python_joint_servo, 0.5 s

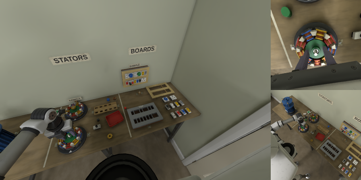R joints -96 86 94 115 96 87 -26, 590 278 61, 1 1 -100, 12 -99 -1, 43. Torso joints 629. Base. Camera 249 -26 646, 69 -23 -68, -32 -95 0
arm.servo_j([-1.678, 1.501, 1.647, 2.006, 1.677, 1.526, -0.455])
arm.gripper.move(0.043)
torso.move(0.629)
base.move(0.000, 0.000, 0.000)

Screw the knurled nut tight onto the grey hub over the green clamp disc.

arm.servo_j([-1.671, 1.538, 1.551, 2.125, 1.601, 1.601, -0.795])
torso.move(0.637)
